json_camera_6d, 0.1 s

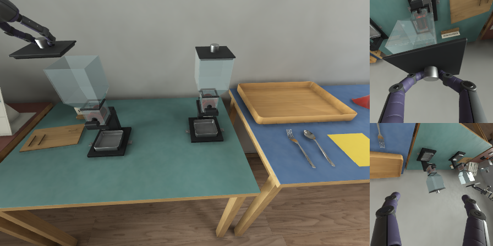R 420 -57 288, -60 -10 80, -80 11 -59, 126, tips 0 -74 146, 0 74 147. L -402 -231 448, 7 12 99, -99 -7 8, 23, tips 0 19 145, 0 -20 146. Base. Camera 590, 0 -75 -66
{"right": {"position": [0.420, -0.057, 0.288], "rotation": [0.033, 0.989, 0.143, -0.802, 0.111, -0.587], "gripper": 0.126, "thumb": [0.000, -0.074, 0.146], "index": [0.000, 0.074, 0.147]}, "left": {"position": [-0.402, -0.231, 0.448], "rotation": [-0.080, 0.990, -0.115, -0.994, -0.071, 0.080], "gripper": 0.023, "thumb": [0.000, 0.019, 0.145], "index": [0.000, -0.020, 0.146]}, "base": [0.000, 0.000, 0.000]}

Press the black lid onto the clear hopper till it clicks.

{"right": {"position": [0.420, -0.057, 0.289], "rotation": [0.034, 0.989, 0.144, -0.802, 0.113, -0.587], "gripper": 0.126, "thumb": [0.000, -0.074, 0.146], "index": [0.000, 0.074, 0.147]}, "left": {"position": [-0.370, -0.233, 0.470], "rotation": [-0.123, 0.987, -0.103, -0.986, -0.110, 0.121], "gripper": 0.008, "thumb": [0.000, -0.004, 0.135], "index": [0.000, 0.013, 0.130]}, "base": [0.000, 0.000, 0.000]}
